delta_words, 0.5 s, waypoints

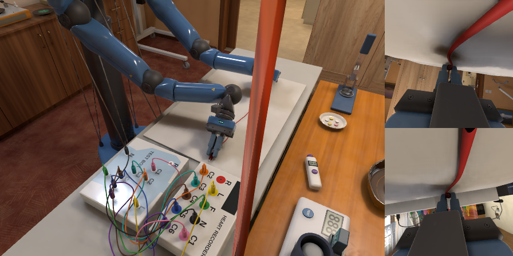R 60 650 609, -34 57 -75, 91 -1 -41, 12. L 384 650 1114, 47 57 67, -82 0 57, 12. Base. Camera 677, -1 66 75, 100 1 0

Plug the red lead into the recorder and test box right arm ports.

R right 19 up 57 away 22 cw 3 tipright 8 close 12 L left 1 up 51 near 34 tipnear 6 tipright 1 close 11 B500500500
